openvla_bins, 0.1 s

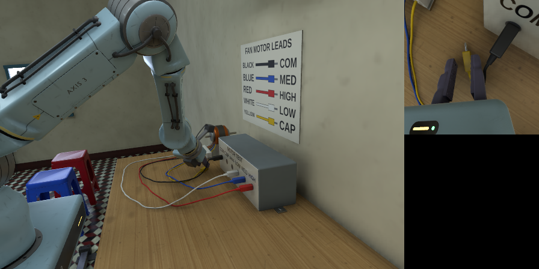R 10 98 849, 43 55 72, 82 10 -56, 23. Camera 342, -7 -96 -26

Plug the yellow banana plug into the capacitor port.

128 131 129 129 128 128 0
